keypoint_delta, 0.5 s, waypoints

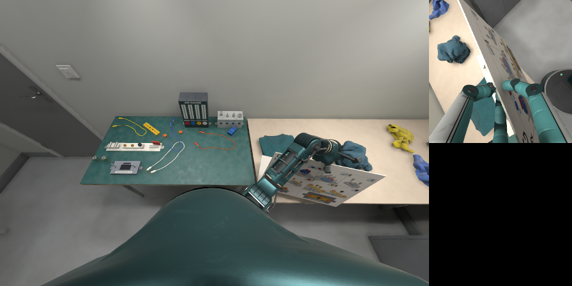R 493 586 268, 49 86 -12, -84 44 -31, 0, tips 0 -8 152, 11 6 150, -4 2 151. Base. Camera 1717, 0 83 55, 100 0 0

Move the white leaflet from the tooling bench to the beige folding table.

R503544510500501499500501499t500514492i487492492m517490488 B500500500
